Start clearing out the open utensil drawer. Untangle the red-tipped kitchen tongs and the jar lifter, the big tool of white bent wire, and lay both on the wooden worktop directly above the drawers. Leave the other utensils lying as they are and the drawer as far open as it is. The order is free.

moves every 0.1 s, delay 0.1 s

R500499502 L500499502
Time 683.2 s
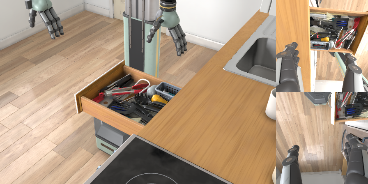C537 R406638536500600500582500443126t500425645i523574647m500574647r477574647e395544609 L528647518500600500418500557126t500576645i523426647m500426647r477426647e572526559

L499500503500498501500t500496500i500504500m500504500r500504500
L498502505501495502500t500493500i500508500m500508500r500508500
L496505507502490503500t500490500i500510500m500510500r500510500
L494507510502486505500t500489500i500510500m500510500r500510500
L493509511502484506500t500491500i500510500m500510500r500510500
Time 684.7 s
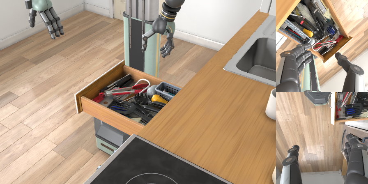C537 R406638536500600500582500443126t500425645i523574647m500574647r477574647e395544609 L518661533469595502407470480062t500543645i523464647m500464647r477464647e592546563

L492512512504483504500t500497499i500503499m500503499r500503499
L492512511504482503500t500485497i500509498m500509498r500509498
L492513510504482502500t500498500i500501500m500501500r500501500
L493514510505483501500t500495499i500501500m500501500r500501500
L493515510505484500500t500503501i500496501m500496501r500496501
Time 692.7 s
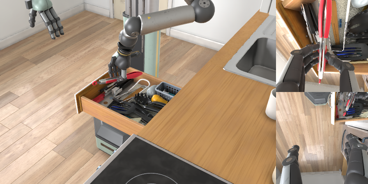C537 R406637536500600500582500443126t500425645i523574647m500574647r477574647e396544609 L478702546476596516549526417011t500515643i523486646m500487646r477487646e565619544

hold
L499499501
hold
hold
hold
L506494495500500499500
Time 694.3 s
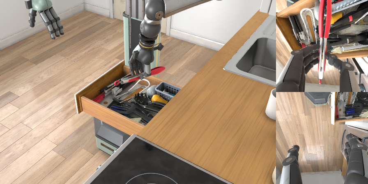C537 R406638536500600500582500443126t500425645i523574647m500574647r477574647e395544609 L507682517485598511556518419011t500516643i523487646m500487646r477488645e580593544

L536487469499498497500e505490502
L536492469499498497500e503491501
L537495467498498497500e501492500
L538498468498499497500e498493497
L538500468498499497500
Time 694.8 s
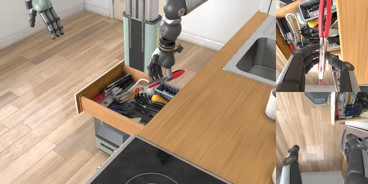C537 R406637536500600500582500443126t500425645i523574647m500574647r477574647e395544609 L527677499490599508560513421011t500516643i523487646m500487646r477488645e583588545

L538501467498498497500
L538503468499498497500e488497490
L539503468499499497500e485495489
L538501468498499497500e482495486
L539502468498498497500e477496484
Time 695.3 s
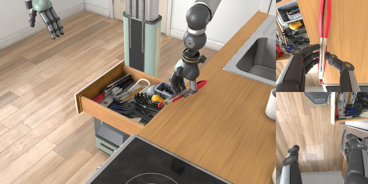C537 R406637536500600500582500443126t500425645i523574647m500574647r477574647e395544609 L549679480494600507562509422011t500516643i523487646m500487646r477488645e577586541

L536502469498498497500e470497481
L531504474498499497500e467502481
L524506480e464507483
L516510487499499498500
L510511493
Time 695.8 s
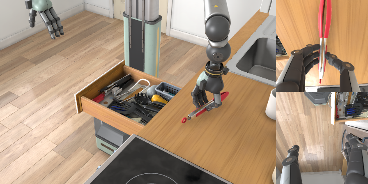C537 R406638536500600500582500443126t500425645i523574647m500574647r477574647e395544609 L566682465498600504564505423011t500516643i523487645m500487646r477488645e562588532

L506512497e473513492
L504511499t500486494i500507497m500509496r500510496e475514494
L502506501t500495498i500502499m500503499r500503499
Lt500501500i500499500m500499500r500499500
hold
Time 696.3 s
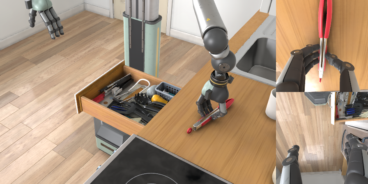C537 R406637536500600500582500443126t500425645i523574647m500574647r477574647e395544609 L569687463499600504564504424013t500517644i523486645m500487646r477487646e553592530

Li500499500m500499500r500499500
Lt500500499i500499500m500499500r500499500
Lt500502500i500497500m500497500r500497500
Lt500507500i500492500m500491500r500491500
Lt500512501i500486501m500486500r500485500
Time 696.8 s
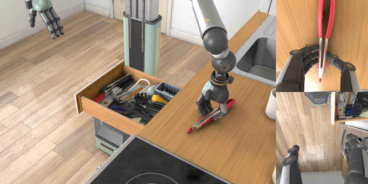C537 R406638536500600500582500443126t500425645i523574647m500574647r477574647e395544609 L569687462499600504564503423020t500521644i523482646m500483646r477483646e553592530

L499500505t500516500i500484500m500483499r500484500
Lt500513500i500489500m500489500r500491500
Lt500505500i500497500m500497500r500497500
Lt500499501m500501501
Li500502501
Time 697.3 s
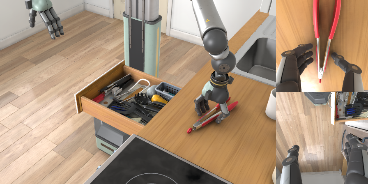C537 R406638536500600500582500443126t500425645i523574647m500574647r477574647e395544609 L569688462499600504564503424051t500535644i523467646m500467646r477468646e554592530

hold
Li500501500m500501500
Lt500499500
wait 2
L499487504
L499477505t500502500i500498500m500498500r500498501e514482502
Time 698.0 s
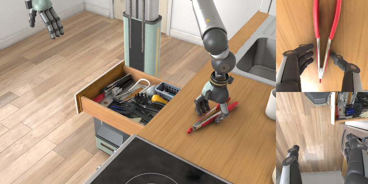C537 R406638536500600500582500443126t500425645i523574647m500574647r477574647e395544609 L569686462499600504564504424047t500533645i523469646m500469647r477469646e555591530

L497471508t500505500i500494500m500495500r500495501
L494473515t500509500i500491500m500491500r500492500
L486482525t500511500i500489500m500489500r500490500
L479492534501500499500t500512500i500489500m500489500r500489500
L474497541501500498500t500512500i500489500m500489500r500488500
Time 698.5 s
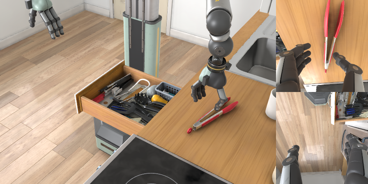C537 R406637536500600500582500443126t500425645i523574647m500574647r477574647e395544609 L564676472500600504565503424068t500543645i523457647m500457647r477458647e574581538

L471499544501500498500t500511500i500490500m500490500r500489500
L469500547502500498500i500493500m500493500
L469501549502499499500
L469501549502499499500
L470501549502500499500
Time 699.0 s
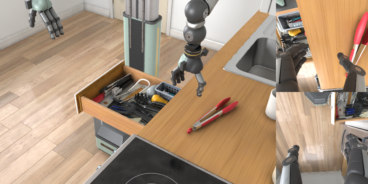C537 R406638536500600500582500443126t500425645i523574647m500574647r477574647e395544609 L548677496504600506566502425088t500554645i523448647m500448647r477447647e586581547

L470501548502500498500
L471503547
L470506546502500498500
L471510546502499498500
L472514545502499498500
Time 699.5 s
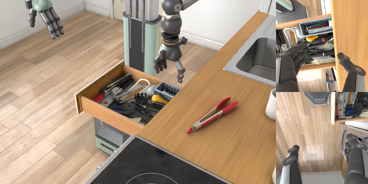C537 R406637536500600500582500443126t500425645i523574647m500574647r477574647e395544609 L532680521507599508566501425089t500554645i523448647m500448647r477447647e586583547

L473517543502499498500e482504485
L473521542502500498500
L473523540501500498500
L475526541502499498500
L475528541502499498500
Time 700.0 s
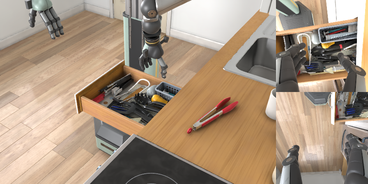C537 R406638536500600500582500443126t500425645i523574647m500574647r477574647e395544609 L517692543512599511567500426089t500554645i523448647m500448647r477447647e574588538

L475528539502499498500
L476527538502499498500
L479522532e464517489
L485515524501500499500e473513493
L491508514e485509497
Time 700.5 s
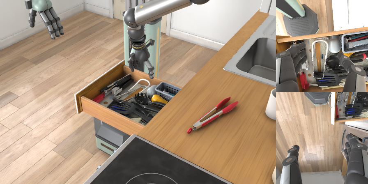C537 R406638536500600500582500443126t500425645i523574647m500574647r477574647e396544609 L506705560515598514568500427089t500554645i523448647m500448647r477447647e556598532

hold
L500500502
hold
hold
L498504499497500501500
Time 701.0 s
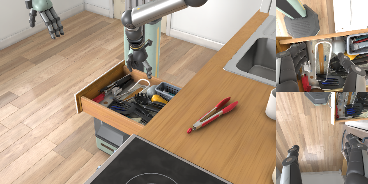C537 R406637536500600500582500443126t500425645i523574647m500574647r477574647e396544609 L505707562515598514568500427089t500554645i523448647m500448647r477447647e554599532

L495511497494501504500
L492519495490502506500
L490524492487502508500
L490525493488502508500
L494520495492502505500
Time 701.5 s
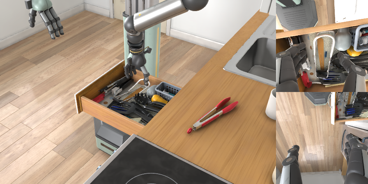C537 R406637536500600500582500443126t500425645i523574647m500574647r477574647e396544609 L501717558505600497566495425089t500554645i523448647m500448647r477447647e555605533

L497518497495501503500
L498516499
L499516500499500501500
L500515501e496506501
L500515501e495505500
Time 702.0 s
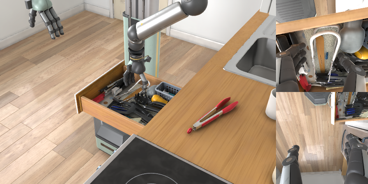C537 R406638536500600500582500443126t500425645i523574647m500574647r477574647e396544609 L500727556502600493566493425089t500554645i523447647m500448647r477447647e554609535

L500514501
L501509502
L500503501
hold
Lt500498500
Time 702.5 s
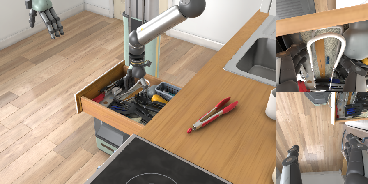C537 R406638536500600500582500443126t500425645i523574647m500574647r477574647e396544609 L501731556502600493566493425089t500555645i523447647m500448647r477447647e553611535

Lt500493500i500504500m500503500r500503500
Lt500498500i500507500m500507500r500506500
Lt500501500i500510500m500510500r500510500
Lt500502500i500511500m500511500r500511500
Li500511500m500511500r500511500
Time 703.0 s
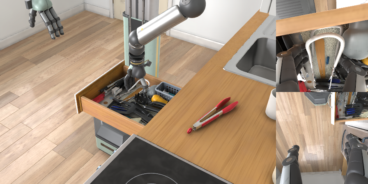C537 R406638536500600500582500443126t500425645i523574647m500574647r477574647e396544609 L501731556502600493566493425079t500553645i523457647m500457647r477456647e553611535

L500500502i500512500m500511500r500511500
Lt500498500i500499500m500499500r500500499
Lt500486500i500502499m500502499r500504499
L500499500t500471497i500510498m500510498r500513498
Lt500466495i500515498m500515498r500517498
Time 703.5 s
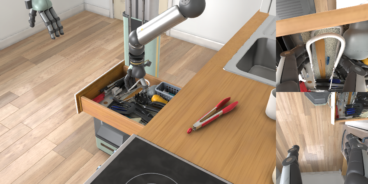C537 R406638536500600500582500443126t500425645i523574647m500574647r477574647e396544609 L501731556502600493566493425068t500550645i523464646m500464646r477460647e553611535

Lm500514498
Li500515498r500518498
hold
hold
L496493503504498497500
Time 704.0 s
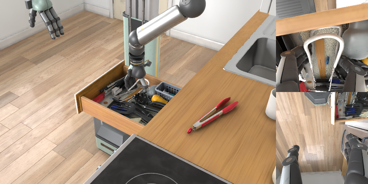C537 R406638536500600500582500443126t500425645i523574647m500574647r477574647e396544609 L501731556502600493566493425066t500548645i523464647m500464646r477459647e553611535

L492486504508495493500
L492481502511495491500i500511498r500519497
L494479501513497491500
L495477500514499491500
L496476499514500492500
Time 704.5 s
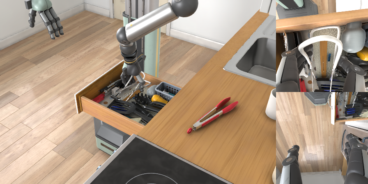C537 R406638536500600500582500443126t500425645i523574647m500574647r477574647e396544609 L497722557516598514569499428062t500546645i523466646m500466646r477460647e543608532

L498478500513501493500
L501480503511503493500e482489494
L505487510508504494500e481488494
L509493515505504495500e489494497
L511495516503503497500e497498499
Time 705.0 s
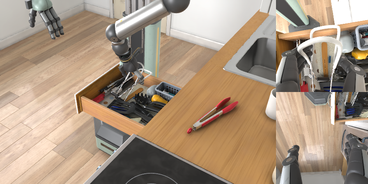C537 R406638536500600500582500443126t500425645i523574647m500574647r477574647e395544609 L499714560528591530566504425062t500546645i523466646m500466646r477460647e536604529

L510492514500502500500
L508486509495501505500
L506479506490500509500
L506475505488499512500
L505476505488499512500
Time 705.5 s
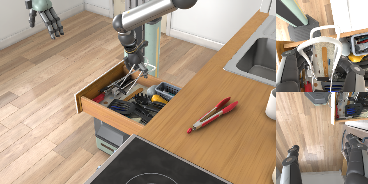C537 R406637536500600500582500443126t500425645i523574647m500574647r477574647e396544609 L503706564519596520565503424062t500546645i523466646m500466646r477460647e548598530

L504480504490499510500
L502485503493499507500
L501492502
L500497501499500501500
hold
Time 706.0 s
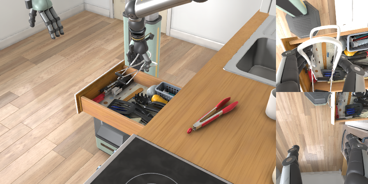C537 R406638536500600500582500443126t500425645i523574647m500574647r477574647e396544609 L504699565508599510565502424062t500546645i523466646m500466646r477460647e558595532

hold
L500499502
hold
L500499502
L500499502
L500499502499500500500
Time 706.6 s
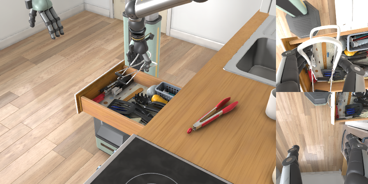C537 R406637536500600500582500443126t500425645i523574647m500574647r477574647e396544609 L504699565508599510565502424062t500546645i523466646m500466646r477460647e558595532

hold
hold
hold
L506493496
L514486490499499500500
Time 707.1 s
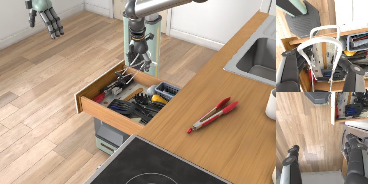C537 R406638536500600500582500443126t500425645i523574647m500574647r477574647e396544609 L505699564508599509565502424062t500546645i523466646m500466646r477460647e560594532

L522478484499498501500
L529472479499498502500
L533468475498497502500
L534468475498497501500
L533470474498498501500
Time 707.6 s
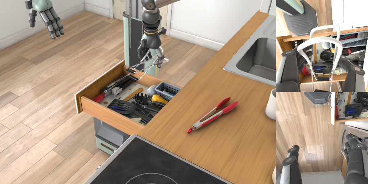C537 R406637536500600500582500443126t500425645i523574647m500574647r477574647e395544609 L521684552505600507569502427062t500546645i523466646m500466646r477460647e584585546

L534473473498498501500
L536478473499497501500
L537483472499497501500
L538488471498498501500
L538493471498498501500
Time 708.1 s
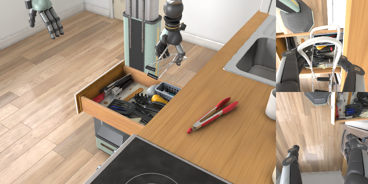C537 R406637536500600500582500443126t500425645i523574647m500574647r477574647e395544609 L541674536502600505572502430062t500546645i523466646m500466646r477460647e601581564

L540498470498497501500
L541502469498497501500
L541504469498498501500
L541504469498498501500
L534506474
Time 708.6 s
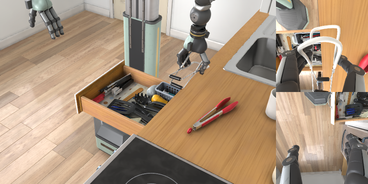C537 R406638536500600500582500443126t500425645i523574647m500574647r477574647e395544609 L563675519499600503575503433062t500546645i523466646m500466646r477460647e605580572

L526508481498499500500
L517510488
L510511493499499500500
L506514497
L504516498
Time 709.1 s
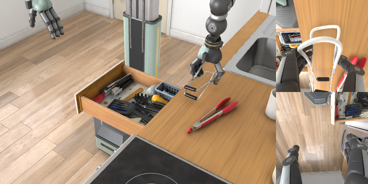C537 R406638536500600500582500443126t500425645i523574647m500574647r477574647e395544609 L572682512499600502576502434062t500546645i523466646m500466646r477460647e604580570

L503516499
L502514499t500479498i500509499m500509499r500515498
L501508500t500493500i500503500m500503500r500505500
L500502501t500501500i500499500m500499500r500499500
Lt500501500
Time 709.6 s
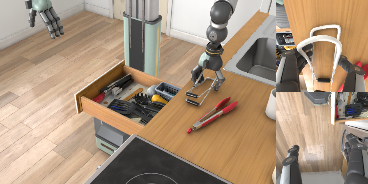C537 R406637536500600500582500443126t500425645i523574647m500574647r477574647e395544609 L573688511499600502576502434064t500547645i523466646m500465646r477459647e603580567

Lt500501500i500498501m500499500r500499500
Lt500501500m500499500r500499500
Lt500503500i500496501m500497500r500497500
Lt500507500i500489501m500491500r500493500
Lt500509500i500480500m500483500r500490500
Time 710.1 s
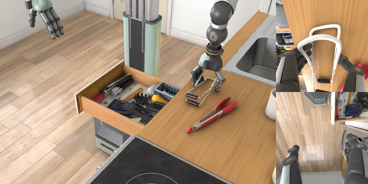C537 R406638536500600500582500443126t500425645i523574647m500574647r477574647e395544609 L574688511499600502575502434073t500550645i523462647m500460646r477455647e603580567

Lt500511500i500480499m500479499r500489499
Lt500509500i500487499m500486499r500491499
Lt500505500m500495500r500495500
Lt500501500i500499500
Lt500499500
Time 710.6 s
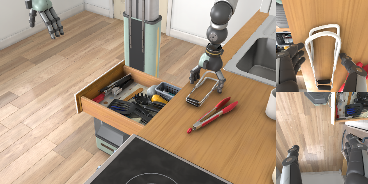C537 R406637536500600500582500443126t500425645i523574647m500574647r477574647e395544609 L574688511499600502576502434099t500559645i523443646m500442646r477443647e603580568

Lt500499500
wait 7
L499490501
L499481502
L500472502
L500467503
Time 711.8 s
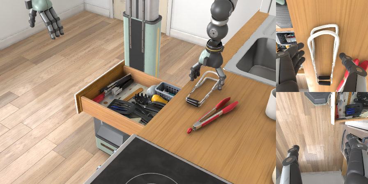C537 R406638536500600500582500443126t500425645i523574647m500574647r477574647e395544609 L573681511499600502576502434099t500559645i523443646m500443647r477443647e605579570

L497464507
Re503501498 L495463511e504492508
L493462515e505488510
L492464517e504486509
L493471513e501486505
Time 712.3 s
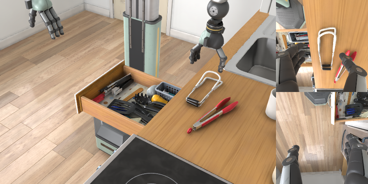C537 R406637536500600500582500443126t500425645i523574647m500574647r477574647e395544609 L570662516499600501576502435099t500559645i523443646m500443647r477443647e608574576

L495480509e499488501
L497491506
L499496502
hold
hold
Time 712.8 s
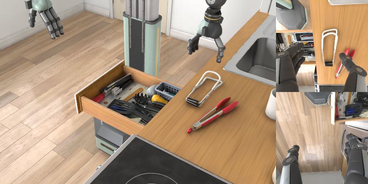C537 R406638536500600500582500443126t500425645i523574647m500574647r477574647e396544609 L569657518499600502576502435099t500559645i523443646m500443647r477443647e608571578

hold
hold
hold
hold
hold
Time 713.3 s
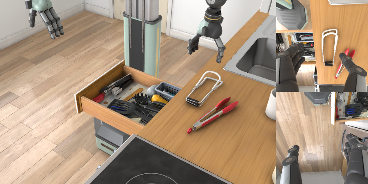C537 R406637536500600500582500443126t500425645i523574647m500574647r477574647e395544609 L569657518499600502576502435099t500559645i523443646m500443647r477443647e608571578

hold
hold
hold
hold
hold
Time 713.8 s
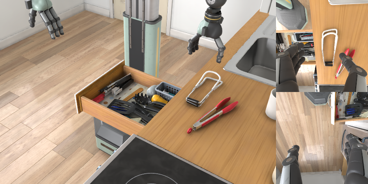C537 R406638536500600500582500443126t500425645i523574647m500574647r477574647e396544609 L569657518499600502576502435099t500559645i523443646m500443647r477443647e608571578

done
